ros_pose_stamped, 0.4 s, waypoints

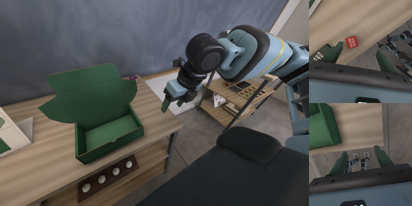R 401 -243 151, 23 13 -96, 3 -99 -13, 70. L 439 386 104, 13 -23 -97, -76 -65 5, 87. Base. Camera 186 -41 432, 64 -37 -68, -50 -87 0
right_pose: {position: {x: 0.4006, y: -0.2434, z: 0.1509}, orientation: {x: -0.991, y: -0.007, z: -0.117, w: 0.067}}
right_gripper: {position: 0.0695}
left_pose: {position: {x: 0.4390, y: 0.3863, z: 0.1044}, orientation: {x: 0.902, y: -0.411, z: 0.107, w: 0.077}}
left_gripper: {position: 0.0870}
base: {forward: 0.0000, left: 0.0000, turn_left: 0.000}

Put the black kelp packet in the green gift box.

right_pose: {position: {x: 0.4006, y: -0.2433, z: 0.1508}, orientation: {x: -0.991, y: -0.007, z: -0.117, w: 0.066}}
right_gripper: {position: 0.0692}
left_pose: {position: {x: 0.4528, y: 0.4376, z: 0.0882}, orientation: {x: 0.834, y: -0.538, z: 0.096, w: 0.077}}
base: {forward: 0.0000, left: 0.0001, turn_left: 0.000}
